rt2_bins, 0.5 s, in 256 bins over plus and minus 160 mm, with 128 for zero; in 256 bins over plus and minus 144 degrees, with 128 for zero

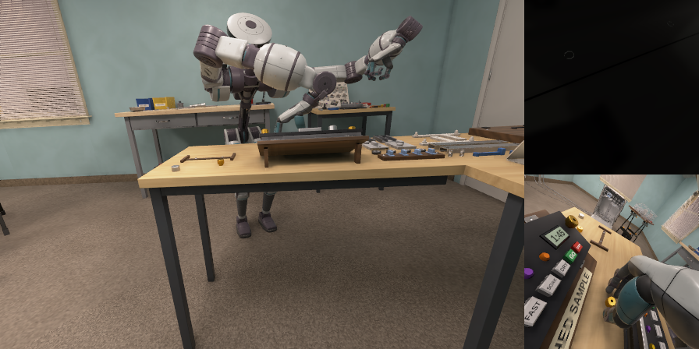R 741 -31 787, -2 -4 -100, -51 -86 4, 31, tips 21 32 153, 34 84 155, 9 83 154. L 522 570 1018, -1 0 -100, 33 94 0, 4, tips 25 -41 134, 26 -75 135, 9 -54 93. Base. Camera 1579 -406 969, -91 28 -31, 31 95 -5

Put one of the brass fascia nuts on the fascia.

0 128 128 127 128 128 128 206 128 131 128 128 123 128 128 123 128 128 128 128 128 128 128 247 128 128 128 128 128 128 128 128 128 128 128 128
